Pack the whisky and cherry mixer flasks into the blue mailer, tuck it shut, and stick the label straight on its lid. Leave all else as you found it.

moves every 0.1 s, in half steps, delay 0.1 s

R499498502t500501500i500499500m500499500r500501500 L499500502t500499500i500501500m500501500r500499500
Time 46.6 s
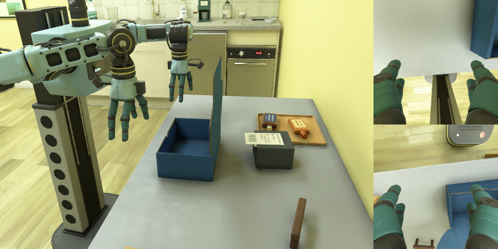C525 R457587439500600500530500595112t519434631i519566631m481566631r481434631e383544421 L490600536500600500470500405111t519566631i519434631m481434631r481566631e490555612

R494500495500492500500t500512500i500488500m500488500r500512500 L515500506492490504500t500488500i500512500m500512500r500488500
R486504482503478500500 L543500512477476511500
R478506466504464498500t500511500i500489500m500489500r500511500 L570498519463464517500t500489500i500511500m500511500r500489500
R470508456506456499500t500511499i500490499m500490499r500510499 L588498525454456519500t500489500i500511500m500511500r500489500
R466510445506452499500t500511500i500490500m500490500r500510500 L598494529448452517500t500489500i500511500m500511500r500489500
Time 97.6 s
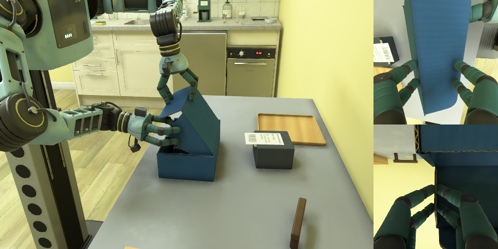C525 R487599445596519481519500598000t519493630i519506630m481507631r481494630e411560389 L491582476517598497403517519059t519538631i519462631m481463631r481537631e480519554

Rt500499500i500501500m500501500r500500501 Lm500508499r500491499
Rt500498500i500502500m500502500r500498500 Lt499500500i500505500m500505500r500495500
Rt500496500i500504500m500504500r500496500 Lt500502500i500504500m500503500r500497500
Rt500495500i500506500m500505500r500494499 Li500503500m500502500r500498500
R498498503t500495500m500506500r500494499 Lt500502500i500502500m500502500
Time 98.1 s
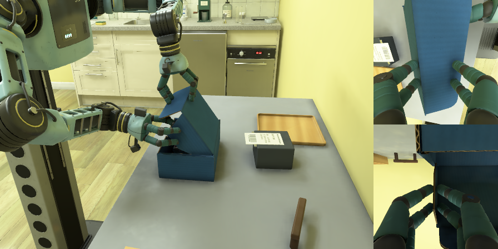C525 R487598445596519481519500598004t519489631i519509631m481510631r481490631e411560389 L491582476517599497403517519056t518535631i519463631m481464631r481535631e480519554

Rm500506500r500496500 Lt500502500i500501500m500501500r500499500
Rt500499500m500505500
R492496504i500501500m500504500
R478494506e500496497 Lt500501500i500501500m500501500r500500501
R451488509499498502500
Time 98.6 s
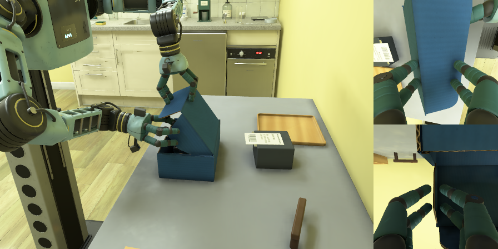C525 R486598445596519481519500598013t519485631i519514631m481516631r481485631e411560389 L490582476516599497403517519058t518538631i519463631m481464631r481536630e480519554

R420482511498498503500 Lt500499500
R416480493489494512500m500500501 Lt500499500r500499500
R441482459475488527500
R474488427463484540500
R500492406456480547500m500498500
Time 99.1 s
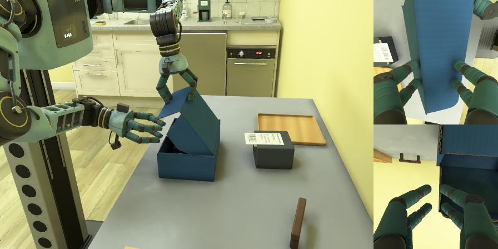C525 R474596443595526484514510598013t519486631i519514631m481517632r481485631e405557384 L490582476516599497403517519057t518537631i519464631m481464631r481537631e480519554

R512490399457480552500 L512510501500500503500
R516482400463482557500m500498499 L523522499500500510500
R520470408474486563500 L532534496503500520500
R522460419488490568500m500499500 L535544496506500529500
R524450433501496570500 L527550497505500524500i500502500m500501500r500495500e496526475
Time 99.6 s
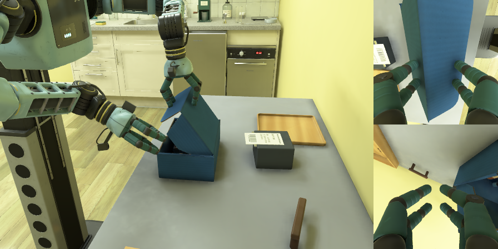C525 R476594425583553484495536593013t519486631i519514631m481515631r481485631e396536371 L493585476511599498402512519058t518538631i519464631m481464631r481538631e480521553

R523442445511500570500 L509552502501500508500t500497500i500503500m500503500r500493500e498518486
R521438454517504572500 L491552506496502485500t500496500i500505500m500505500r500491500
R521436458520506571500 L476550509494502468500i500505500m500506500
R523438462520506571500 L469550509491502459500m500504500
R523442465519506569500e570482509 L469552509490500456500t500498500i500502500m500502500r500494500
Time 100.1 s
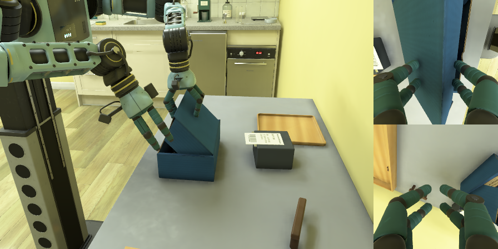C525 R480583411545589489479522595013t519486631i519514631m481515631r481485631e396523369 L494595475513599498403513519055t518537631i519465631m481466631r481537631e480524551

R519452474516504556500 L471554509490500456500t500499500m500501500r500495500
L474554508491500459500i500500501m500500501
L478544506r500495500
L484528505499500502500
R499498502 L489514505505500526500t500499500r500496500
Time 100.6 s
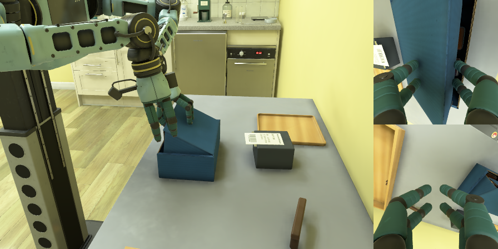C525 R482576406518598496477508597013t519486631i519514631m481515631r481485631e406521370 L489604476539592492410540517056t518537631i519464631m481465631r481538631e479528552

L494508505508500543500m500501500e500500500
L496508505509502549500
L496510505509502549500t500499500
L495518504507500548500t500498500i500504500m500504500r500493499
L495530504508500543500
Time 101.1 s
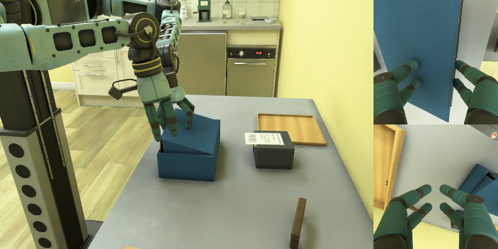C525 R482576406517598496477508597013t519486631i519514631m481515631r481485631e407521370 L487606477513599498403513519058t518538631i519463631m481464631r481538632e479529552

L495534504505500534500
L495526504i500504500m500503500
Lt500501500i500499500m500498500r500502500
Lt500501500r500504500
Lm500497500
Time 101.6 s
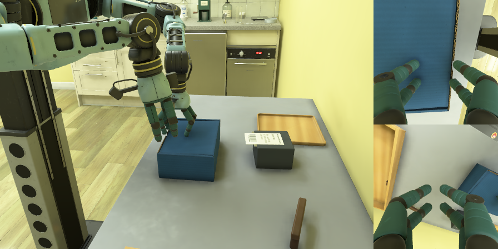C525 R483576406517598496477508597013t519486631i519514631m481515631r481485631e407521370 L486610477496600500402496519056t518537631i519464631m481465631r481534631e478533549

Li500498500m500497500
hold
hold
hold
R499500504
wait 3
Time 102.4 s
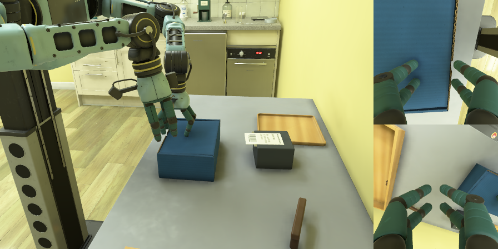C525 R482576407517598496477508597013t519486631i519514631m481515631r481485631e407521370 L486610477495600500402495519058t518537631i519463631m481463631r481537631e478533549

L500468503t500494500i500505500m500505500r500494500
L505438504501500498500t500488500i500512500m500512500r500488500
R499498502 L528422498499500482500t500488500i500512500r500488500e510454507
L555432493496498462500t500499500i500504500m500504500r500496500e509448504
L583450489493496445500t500495499i500508499m500508499r500492499
L598464485490494436500t500496500i500505500m500504500r500496500
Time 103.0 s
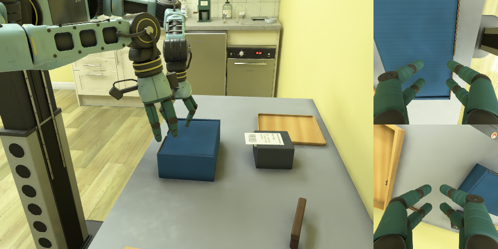C525 R483576406517598496477508597013t519486631i519514631m481515631r481485631e407521370 L490601476503600500402503519037t518526631i519473631m481473631r481527631e479527551

L605472482488494432500t500494498i500509498m500508498r500492498
L609476483488496429500t500498500i500501500m500501500r500499500
L609480483487496426500t500496499i500508498m500508498r500493498
L609482483488496429500t500502501i500499501m500498501r500502501e498500472
L609500483489496437500t500501501i500498501m500498501e496512465
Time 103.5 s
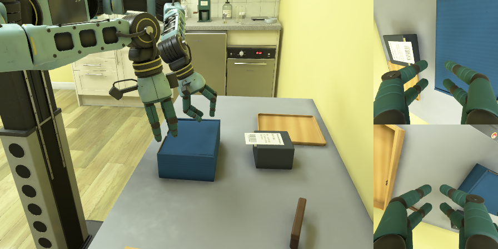C525 R483576406517598496477508597013t519486631i519514631m481515631r481485631e407521370 L512595473547588494413548513025t518521630i519480630m481479630r481520630e480523549

L606518484491498449500
L593540489493498465500
L575548493
L547540497
hold
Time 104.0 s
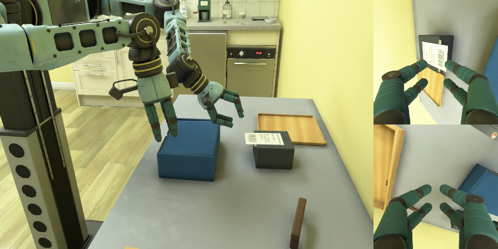C525 R483576406517598496477508597013t519486631i519514631m481515631r481485631e407521370 L533598469573568491432573508028t518522631i519478631m481478631r481522631e479527542

L506510502500502497500
hold
hold
hold
L506520502
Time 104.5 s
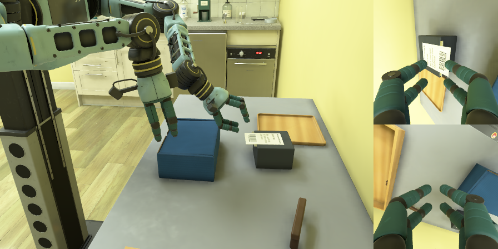C525 R483576406517598496477508597013t519486631i519514631m481515631r481485631e407521370 L536601469574567491434574508028t518522631i519478631m481478631r481522631e478530541

L513538502500498500500
L518552503
L518554503500498500500e484532468
L516548505
L513538502
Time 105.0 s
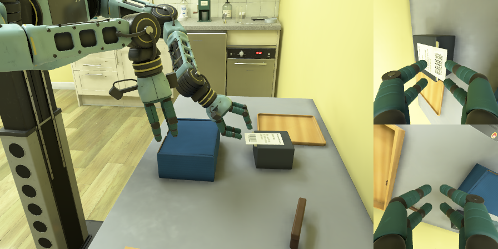C525 R483576406517598496477508597013t519486631i519514631m481515631r481485631e407521370 L539609469574567492434574508028t518522631i519478631m481478631r481522631e476535537

L513528502
L514520501
L512512501
hold
hold
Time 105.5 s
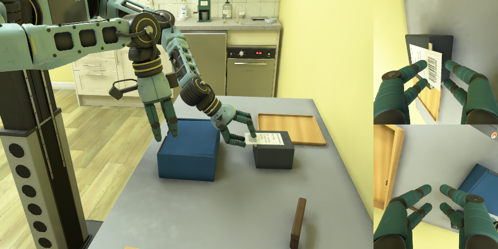C525 R483576406517598496477508597013t519486631i519514631m481515631r481485631e407521370 L542615469574567492434574508028t518522631i519478631m481478631r481522631e474538533

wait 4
L499500504
hold
hold
hold
Lt500494501i500503501m500503501r500497501
Lt500495501
Lt500495500i500504500m500503500
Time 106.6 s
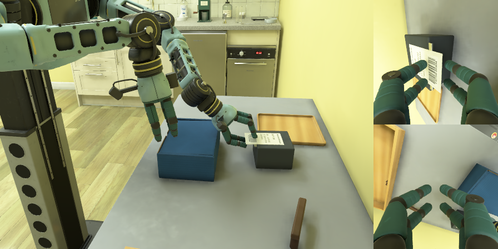C525 R483576406517598496477508597013t519486631i519514631m481515631r481485631e407521370 L543615469574567492434574508026t518521631i519478631m481478631r481522631e473539533

Lt500493500i500505500m500505500r500496500
Lt500493499i500505499m500505499r500495499
Lt500493499i500505499r500495499
Lt500492498i500505499m500505499r500495499
Li500505499r500496499
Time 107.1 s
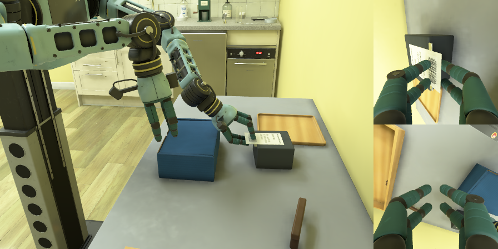C525 R483576406517598496477508597013t519486631i519514631m481515631r481485631e407521370 L543615469574567492434574508010t518511631i519485631m481484631r481516631e473539533

Li500505499m500504499r500496499
Li500505499m500504500r500496500
Lm500504500r500496500
Lm500504500r500496500
Lm500505499r500495499
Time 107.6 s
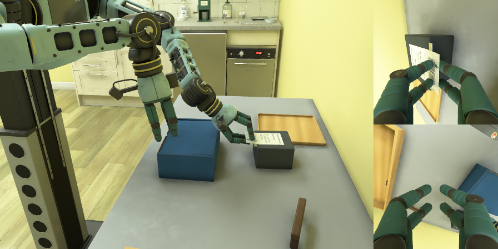C525 R483576406517598496477508597013t519486631i519514631m481515631r481485631e407521370 L543615469574567492434574508001t518506630i519489631m481489631r481511630e473539533

Lt500497499r500495499
L500492503t501496498
L503482502t501495498r500495498
L509472502r500494497
L512464501
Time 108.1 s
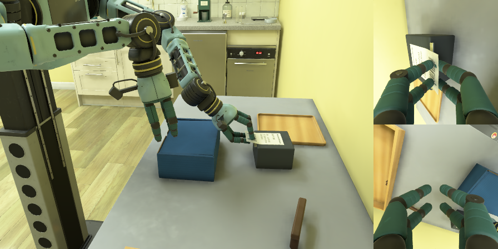C525 R483576406517598496477508597013t519486631i519514631m481515631r481485631e407521370 L543614469574567492434574508000t519505630i519489631m481490631r481506630e474538533

L516456499
L518448499
L523442499
L523438499
L514430501500500493500e512462507
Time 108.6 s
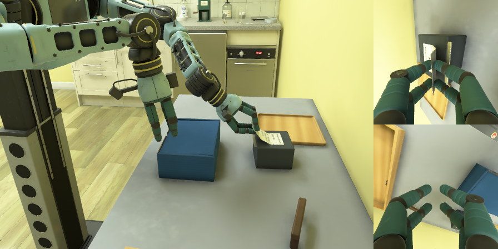C525 R483576407517598496477508597013t519486631i519514631m481515631r481485631e407521370 L547606469574567492434574507000t519503629i519489631m481490631r481504629e475534535

L499416502497500483500t499504501r500501501e517456517
L475410504497500473500t498507502r500502501e517450527
L449410509496500468500t497508502r500503501
R498498503500500500500 L420428511495502466500r500502501
L392458512495504469500t499501501r500500501
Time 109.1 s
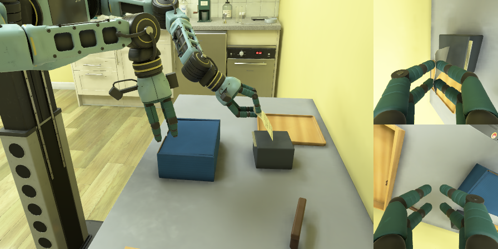C525 R483576406517598496477508597013t519486631i519514631m481515631r481485631e407521370 L545590468581558491442581507001t518509631i519492630m481491631r481506629e479525540

R505500516502496501500 L372486513496506475500t501495499m500503499r500498500e503498520
R521502543500490503500 L359504513497506478500e500508507
R537504574498484506500 L355510512497506480500e498514493
R552506602498478509500 L353516514497506480500e495526484
R559506620498474509500 L361524514497504483500e491538476
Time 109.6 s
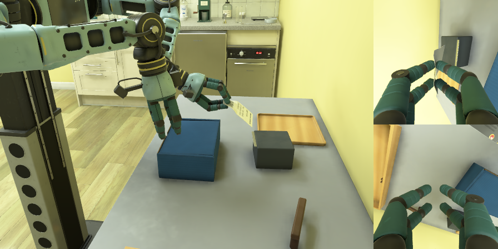C525 R485577411516599497473507596013t519486631i519514631m481515631r481485631e412522372 L521585470590542486458591506000t518507631i519492630m481492631r481506630e479524544

R563506628498472509500 L371536517497504488500e486546468
R563508630500472507500 L387548516499502492500
R565508632500470507500 L402556515
R565508632501470508500 L427550511
R565508632500470510500 L456532510
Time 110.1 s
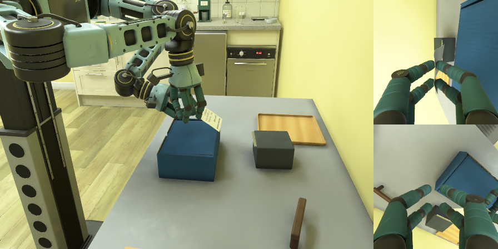C525 R497578433510600499457505590013t519486631i519514631m481515631r481485631e435525386 L499591473592535483466594506000t518507631i519492630m481492631r481506630e477532539

R565508632498472509500
R563508630500472507500e577496636 L492504504
R559508620500474507500e559492633
R549506603501476506500
R534504575500482503500
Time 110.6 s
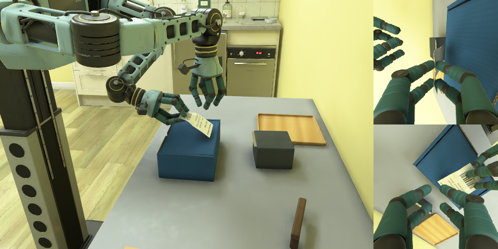C525 R511581461501600500438501578013t519486631i519514631m481515631r481485631e452525411 L492596474592534483466594506000t518507631i519492630m481492631r481506630e475536538

R520502544
hold
hold
R498498499
hold
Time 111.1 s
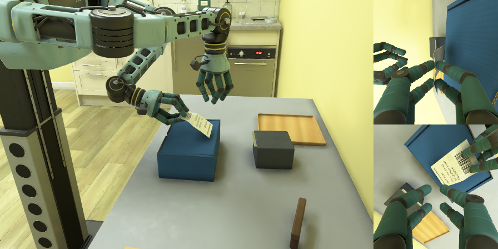C525 R516581471500600500432500573013t519486631i519514631m481515631r481485631e456524424 L492596474592534483466594506000t518507631i519492630m481492631r481506630e475536538

hold
hold
hold
R497498498 L498500499
hold
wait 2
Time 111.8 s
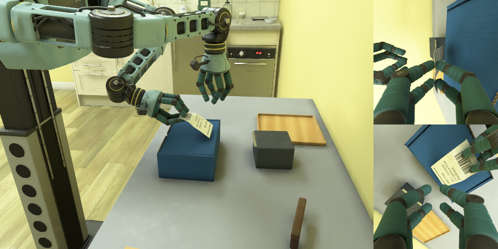C525 R516581471500600500432500573013t519486631i519514631m481515631r481485631e456524423 L492596474592534483466594506000t518507631i519492630m481492631r481506630e475536537

hold
R490518500 L494510501486496505500
R481538499 L489522502476492509500
R471562499 L483532503478492513500e493524510
R466574500 L480536503489494519500e496516509
R468572499 L479534505500496530500e501506516
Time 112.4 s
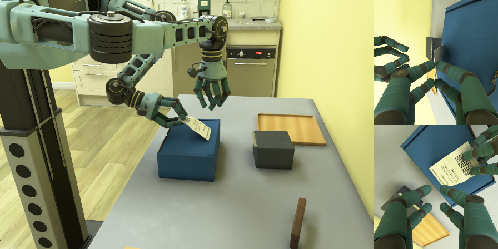C525 R514586471500600500432500573013t519486631i519514631m481515631r481485631e455527421 L491599474591537483462593497000t518507631i519492630m481492631r481506630e475539539

R471566499500502500500 L478532503504498538500e505498521
R480570500500502497500 L483520503505500531500e506496519
R487576501 L490510503
R492576501500500497500
R494564501500500497500 L497500500500500503500
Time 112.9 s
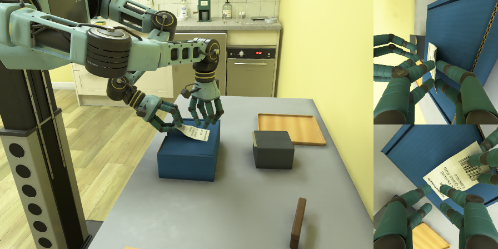C525 R509603470501600500432501574013t519486631i519514631m481515631r481485631e453534419 L487605475583554484445584497000t518507631i519492630m481492631r481506630e475540541

R497550500
R497540500500500497500
R497524500
hold
hold
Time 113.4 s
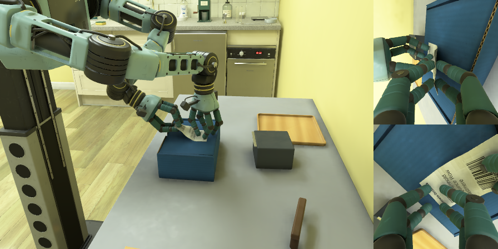C525 R509610471502600500432502574012t519485631i519514630m481514631r481485631e452538421 L487605475582554485445583497000t518507631i519492630m481492631r481507631e475540542

R498514499i500501501
hold
Ri500502501
Lt500504499i500497500m500497500r500503500
Rt500500501
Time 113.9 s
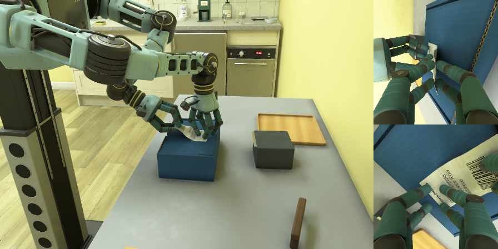C525 R509610471503600499432502574012t519485631i519514630m481514631r481485631e452538421 L487605475582554485445583497000t518507631i519492630m481492631r481507631e475540542

Lt500504499
Ri500502502m500501501 Lt500504499i500497500m500497500r500503500
Lt500504499
Lt500505499i500497499m500497499r500503499
Ri500502501
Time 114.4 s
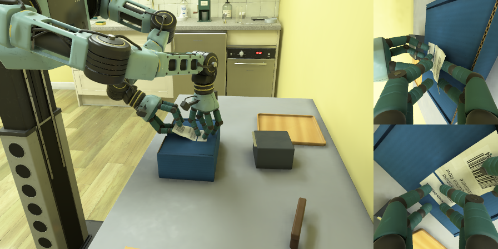C525 R509610471503600499432502573012t519486631i519514631m481514631r481485631e452538421 L487605475582554485445583497010t518514630i519488630m481488631r481511631e475540542

hold
hold
Ri500503501
hold
Rm500501501 Lt500502502i500495501m500495501r500504500
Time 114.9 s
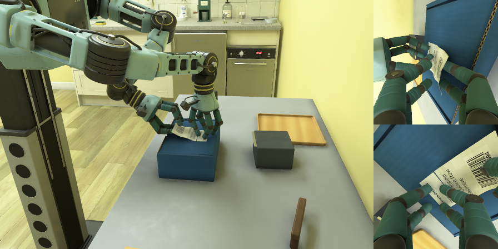C525 R509610471503600499432502573012t519486631i519514631m481514631r481485631e452538421 L487605475583554485445583497015t518518629i519486629m481486630r481514630e475540542

Lt501501502
Li500495501m500495501r500504500
L499500502500500503500t500501501r500504500
R497514500500500500500i500503501 L499500502502500514500
Rt499499500 L498500503505500526500
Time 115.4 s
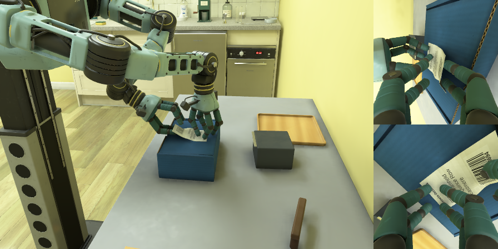C525 R509610471503600499432502573012t519486631i519514631m481515631r481485631e452538421 L487605475582555484444583497022t518519631i519481630m481481631r481519631e475540542

L496498502507500535500r500501500
L497498500508500540500r500499500
R498514499t500499501 L497498500508500543500e510478527
Ri500504501 L494498501506500542500i500500501
L487498501506500536500
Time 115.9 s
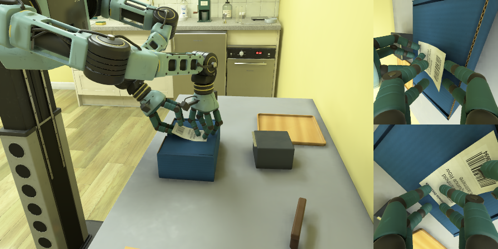C525 R509610471503600500432502573012t518485631i519514631m481514631r481485631e452538421 L486606475566574488425566501023t518520632i519481630m481481631r481520631e477537547

L480498503504500528500
Ri500504502m500502502
Ri500504502 L490500503501500508500
hold
hold
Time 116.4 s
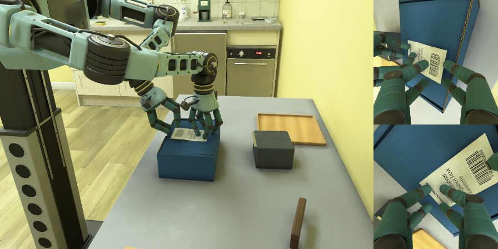C525 R509610471503600500432502573012t518486631i519514631m481514631r481485631e452538421 L483606476554584490416554503023t518520632i519481631m481481631r481519631e477535549

L500500500
hold
Rm500503501
Ri500505501
L503502500
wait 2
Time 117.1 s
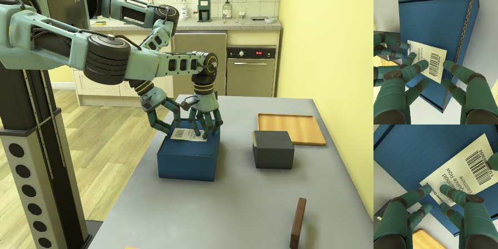C525 R509610471503600499432502573013t518486631i519515631m481514631r481485631e452538421 L483606476554584490416554503023t518520632i519481631m481481631r481519631e477536549

hold
L486488529
R497510500t500498501i500504502 L477474562503502500500e507476552
R494490501500500503500 L491470600507510498500e507458589
R486468502501500506500 L518472625512518497500e500444619
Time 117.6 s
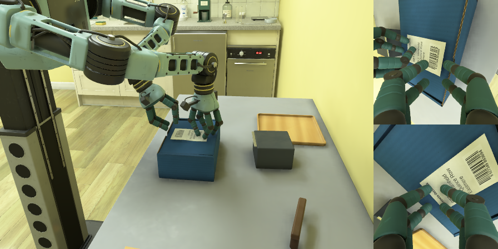C525 R509610471503600500432502573013t518486631i519515631m481515631r481485631e452538421 L481604479554584490416554503023t518520632i519481631m481481631r481519631e478535553

R457464508 L544478639516526495500e487434637
R429472512t501500500i500499500m500499500 L556480643520530493500
R430500511t500501499i500497498 L561482644522530494500
R451524506m500498499 L563482640522530494500
R476536502m500499499 L558486624519526494500e429466624
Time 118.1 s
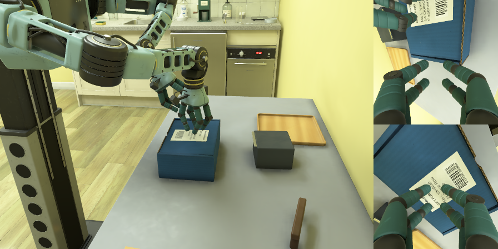C525 R500607472501600500432501573015t519485631i519516632m481515632r481485631e451537415 L491599508555583489421556525023t518520632i519481631m481481631r481519631e475523579

R490538500i500499500 L549490603516522495500e428488606
R496526499 L532494565511514495500e448502568
R496510499
R486486499e504490495 L505498511
R474464501r500500501e503482485
